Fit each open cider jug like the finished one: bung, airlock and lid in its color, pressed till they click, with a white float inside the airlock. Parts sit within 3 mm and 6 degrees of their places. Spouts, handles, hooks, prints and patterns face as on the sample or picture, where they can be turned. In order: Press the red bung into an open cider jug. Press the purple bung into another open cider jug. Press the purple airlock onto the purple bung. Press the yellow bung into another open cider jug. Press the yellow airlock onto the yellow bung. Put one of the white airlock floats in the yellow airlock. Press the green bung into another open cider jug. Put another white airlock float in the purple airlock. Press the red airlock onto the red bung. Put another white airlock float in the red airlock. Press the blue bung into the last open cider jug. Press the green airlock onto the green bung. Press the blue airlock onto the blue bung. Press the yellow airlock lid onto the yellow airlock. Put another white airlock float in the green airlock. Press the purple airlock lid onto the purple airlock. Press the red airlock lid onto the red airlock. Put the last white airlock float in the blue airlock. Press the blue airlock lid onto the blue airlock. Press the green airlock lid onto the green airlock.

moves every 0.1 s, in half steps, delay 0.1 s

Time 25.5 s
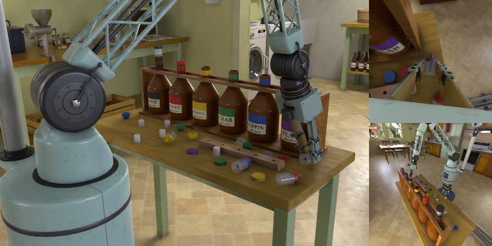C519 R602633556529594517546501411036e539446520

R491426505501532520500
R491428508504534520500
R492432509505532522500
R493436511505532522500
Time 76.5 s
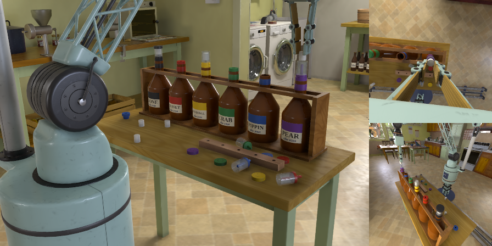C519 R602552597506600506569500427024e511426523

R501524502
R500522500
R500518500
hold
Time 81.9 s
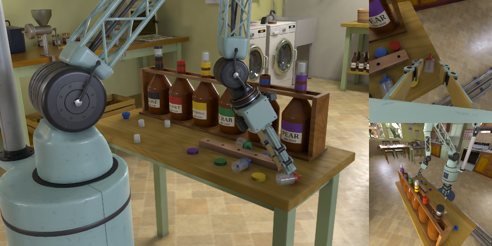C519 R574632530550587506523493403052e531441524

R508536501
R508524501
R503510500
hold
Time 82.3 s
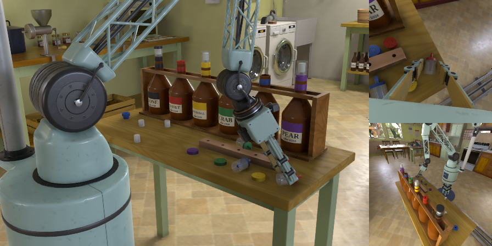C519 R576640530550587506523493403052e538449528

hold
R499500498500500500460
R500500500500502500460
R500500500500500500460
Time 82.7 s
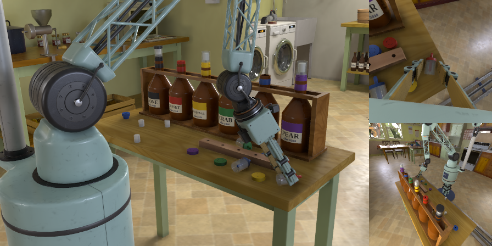C519 R576640530550587506523493403052e538449528

R500500500500500500460
R500500500500500500490
R500500500500500500490
R500498500500500500490
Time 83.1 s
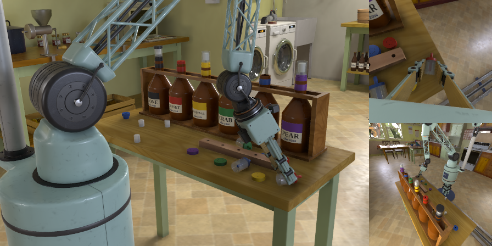C519 R576640530550587506523493403036e538449528

R495488504
R489474515
R476454533504502502500
R466438549508506506500
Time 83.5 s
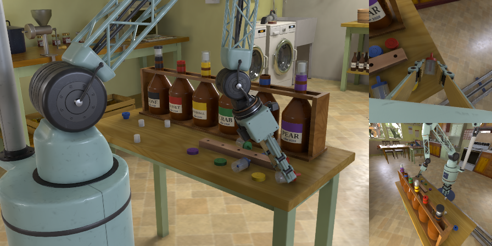C519 R576639531550586506523493403036e536447528

R458426566512508511500
R456424575516508513500
R455426581518510516500
R455428584520510517500
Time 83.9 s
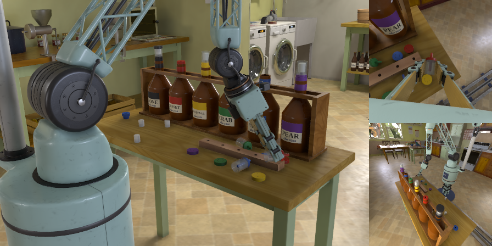C519 R567624544546588509517501402036e518432527

R456430588521510519500
R456432588519510520500
R457432590521512522500
R457432593520512525500
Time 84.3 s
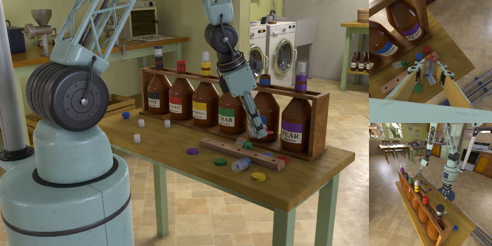C519 R558610561537591517508515401036e500420523

R458432597520512527500
R458430600519512529500
R457426605517512530500
R456426604515510534500
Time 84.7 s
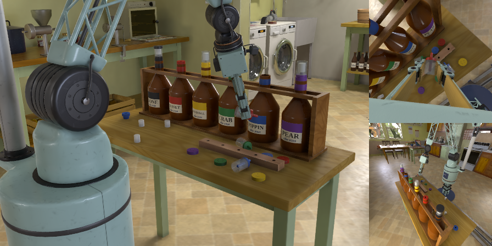C519 R549598579523594526494528404036e491414519

R459432604515510534500
R458438603517510536500
R458444603515510537500
R458446603515508540500
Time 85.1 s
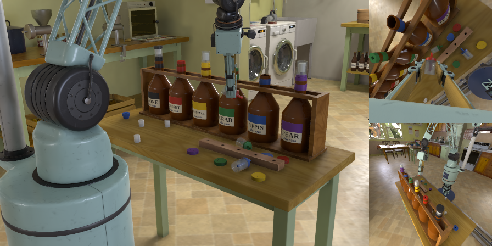C519 R540585599505595531479532407036e486412518

R458450603512506539500
R458450603512506539500
R458452603510504541500
R459454604509502542500
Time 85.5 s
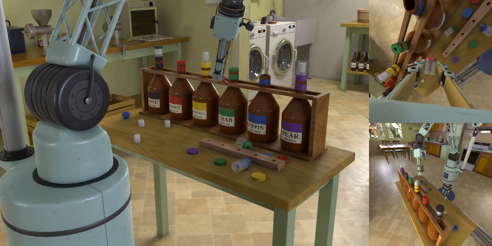C519 R531574620484592537466530411036e488415524

R460458606508500540500
R459460604506500542500
R457462605505498540500
R460464606505496540500
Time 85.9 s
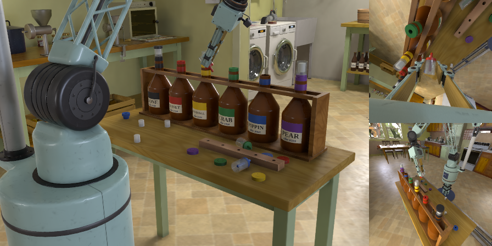C519 R522565641461584538458521412036e494423535

R460466608505494537500
R460470608504492536500
R458474610502490534500
R461480610504488533500
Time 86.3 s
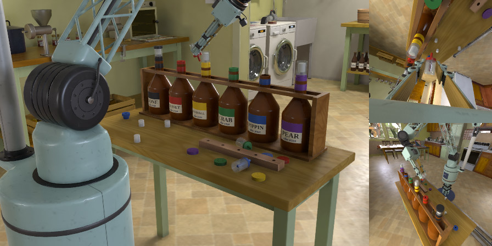C519 R513557662441573535459509409036e502437551

R462486607506488529500
R462492607506486526500
R464504600506486523500
R468516594505488522500
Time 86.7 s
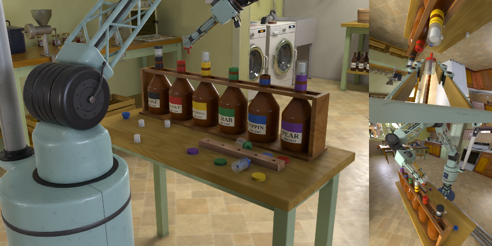C519 R505553684426561527468502405036e507458571

R476528574505490519500
R483540555504492517500
R490542532503496513500
R496536517
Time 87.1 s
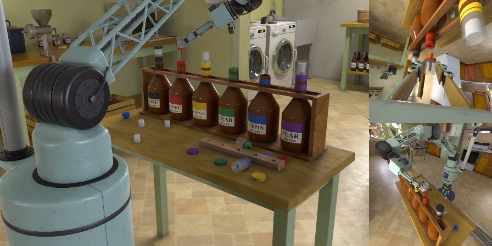C519 R500557700417553519478500403036e510483586

R500520503
hold
hold
hold
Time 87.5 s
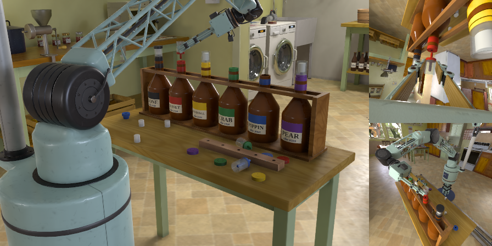C519 R499562702415549520478500403036e511488588

hold
hold
R498508501
R498518501
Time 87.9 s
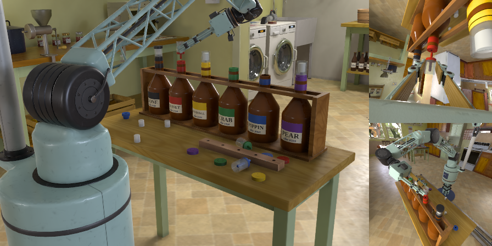C519 R499562702416550519478500403036e511488589

R500528500
R501532502
R501530502
R500528500
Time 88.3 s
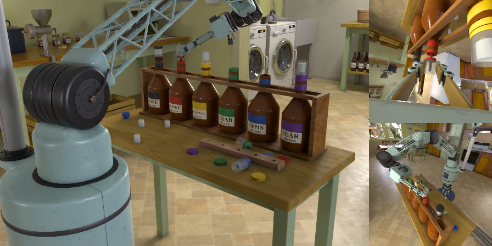C519 R499567702416550519478500403036e512490589

R499526498
R500524500
R498528501
R498536501
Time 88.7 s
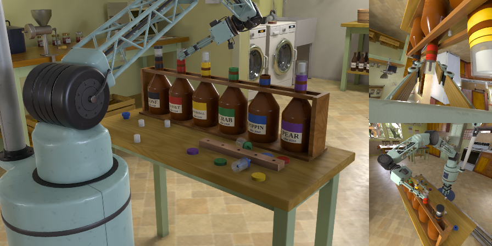C519 R499570702415549520477500403036e512492590

R498538501
hold
hold
R498520501
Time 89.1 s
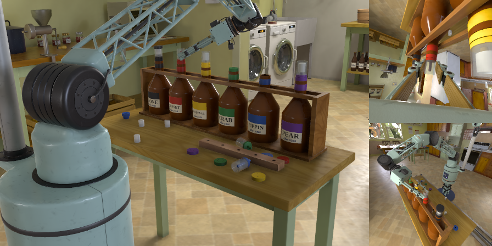C519 R499570702415548520478500403036e513493590

R500504500499500496515
R500500500
hold
hold
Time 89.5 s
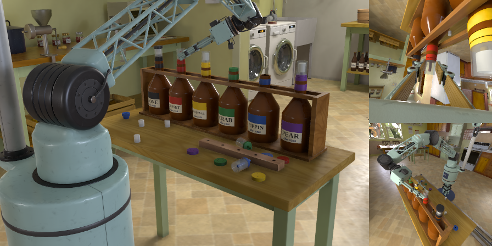C519 R499571702415549520477500403044e512492590

R500496500
R507488499
R515476496
R522448492499498493500
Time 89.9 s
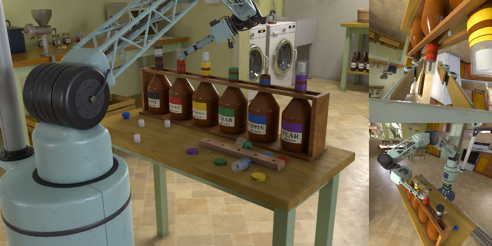C519 R500570702416550520477500403051e512491590

R519426489499494486500
R489418486498492478500
R450434484498492476500
R415474479498492473500
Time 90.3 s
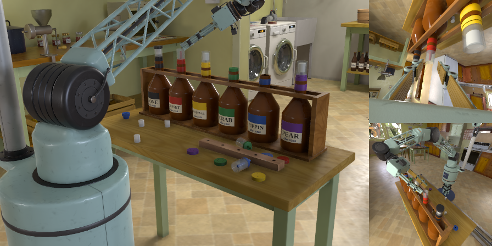C519 R503557700420557517480501402051e510484587

R404516478497490468500
R404554478497490468500
R412568479498490466500
R422578479498490466500
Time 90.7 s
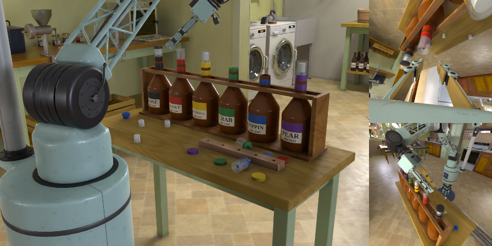C519 R484558696431571512487504401051e493464583

R428582479496490464487
R434588480496490464500
R438590479498490463500
R442596480498490463500
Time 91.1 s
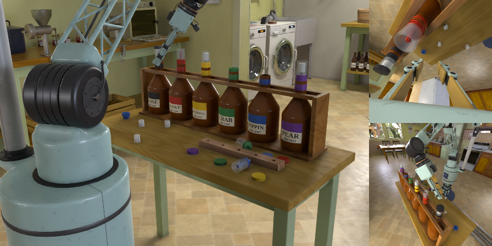C519 R469575691448585507494505400051e477456583

R445596481498490466500
R451598481498490466500
R455600483499490467500
R458604483499492467500
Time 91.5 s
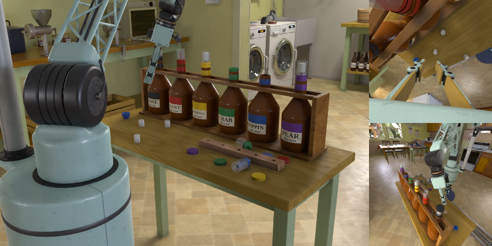C519 R457595687468595503503504400038e462454586

R463606484499492467500
R469602487499492470500
R475594489500494474500
R485582492499496480500
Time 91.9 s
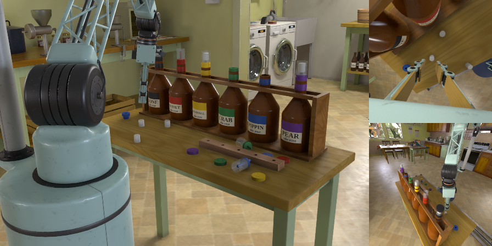C519 R449617684489599500510501400038e449459592

R489564493500496484500
R496542498
R497528500
hold
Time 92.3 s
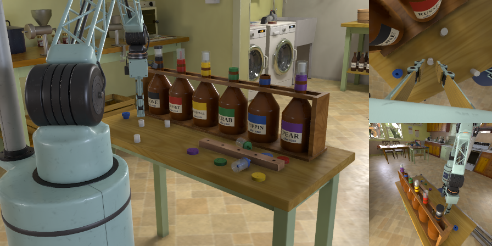C519 R447631683499600500513500401038e442465597

hold
R502500499
hold
hold
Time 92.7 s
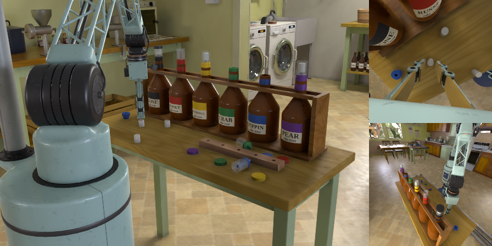C519 R447632683500600500513500401038e442466598

hold
R500514500
R500526500
R500530500
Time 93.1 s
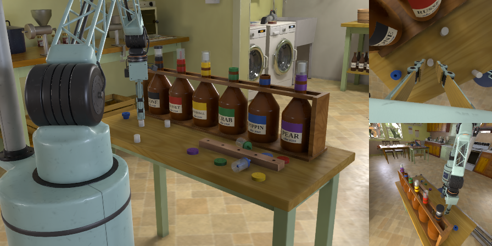C519 R447634683500600500513500401038e442466598

R500522500
R500510500502500499500
hold
hold
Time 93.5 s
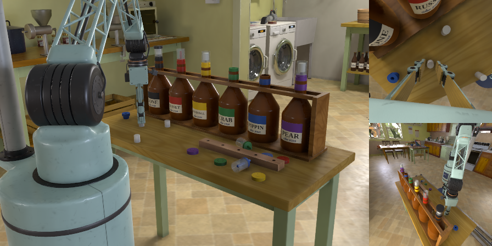C519 R447638683500600500513500401038e442469600

R500500500500500500484
hold
hold
hold
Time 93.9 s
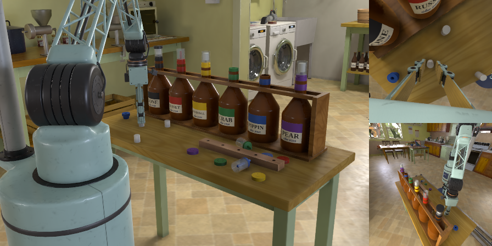C519 R447638683500600500513500401032e442469600

hold
hold
R500498500
R501486502500500500497
R503470500
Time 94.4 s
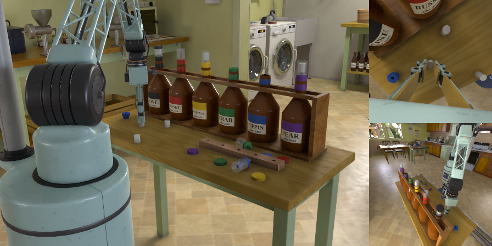C519 R447638683500600500513500401024e442469600

R505442503500496500500
R511420507500492500500
R517400512500488500500
R523392515498486501500
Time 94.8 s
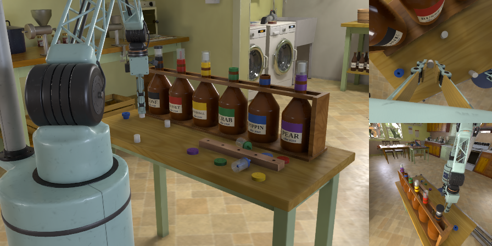C519 R449625684500600501516501401024e443463596

R525390518497486500500
R529392520497484500500
R532392520499484498500
R536394522500482500500
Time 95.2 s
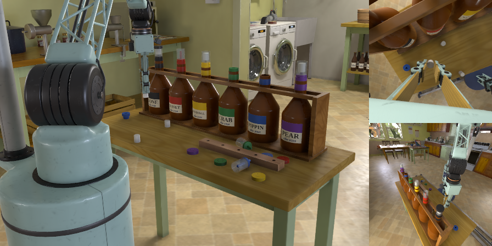C519 R454602687500600500527500404024e445454589

R539396522498482501500
R542398522498482501500
R544402525499484498500
R546400524499484498500
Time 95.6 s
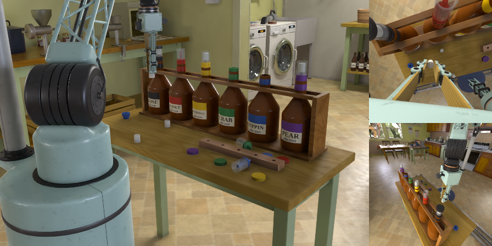C519 R462580692499600500539500408024e449449584

R551400528499482498500
R557404528500482500500
R563410529500484500500
R570418528500484500500
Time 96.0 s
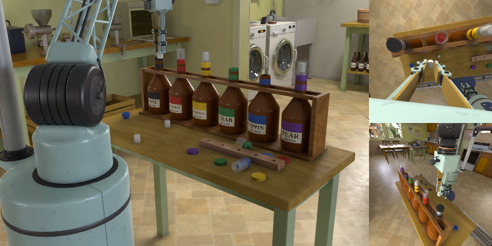C519 R473559697500600500550500413024e454448583

R577436527499486498500
R582456523499488498500
R572490521500490500500
R557518512502492499500
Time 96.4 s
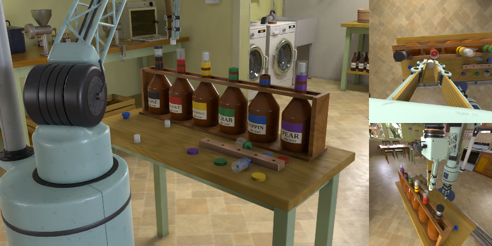C519 R489547702500600500558500419024e462454587

R532530507
R514524501
hold
hold
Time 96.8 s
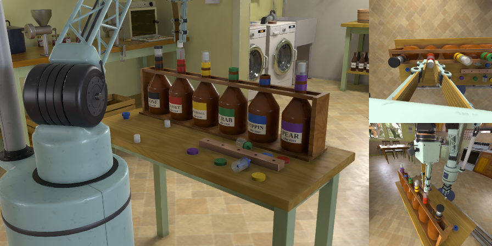C519 R495551703500600500560500420024e466458589

R500500500
hold
hold
hold
R500508500
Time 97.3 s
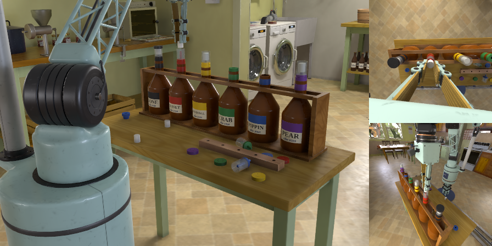C519 R495551703500600500560500420024e466458588

R501518502
R501524502
R500524500
R499520498
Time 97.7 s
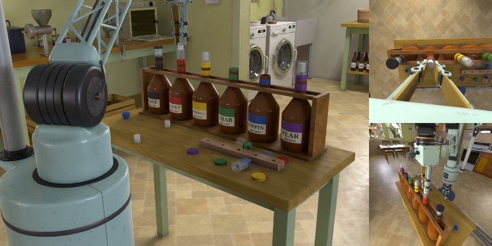C519 R495555703500600500560500420024e466459589

R500518500
hold
R500504500500500500503
hold
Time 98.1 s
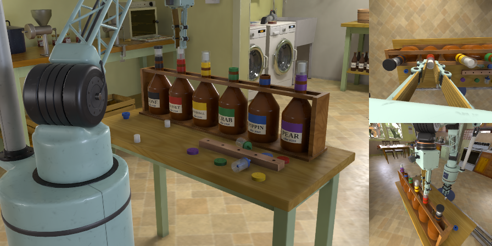C519 R495558703500600500560500420024e466459589

R500500500500500500508
hold
hold
hold
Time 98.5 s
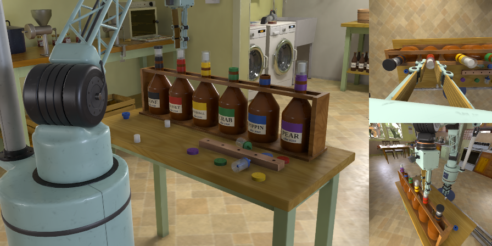C519 R495558703500600500560500420032e466459589

hold
hold
hold
hold
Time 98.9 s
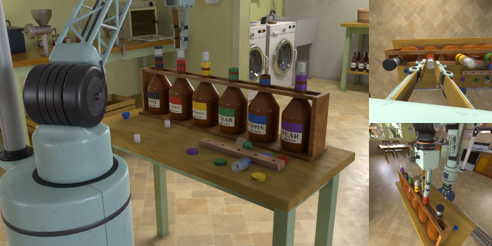C519 R495558703500600500560500420032e466459589

hold
hold
hold
hold
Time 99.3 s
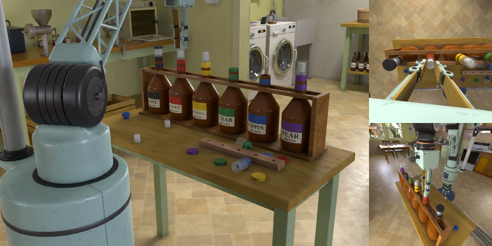C519 R495558703500600500560500420032e466459589

hold
R496488501
R486478501
R458480506500498500500
R428496510500494500500
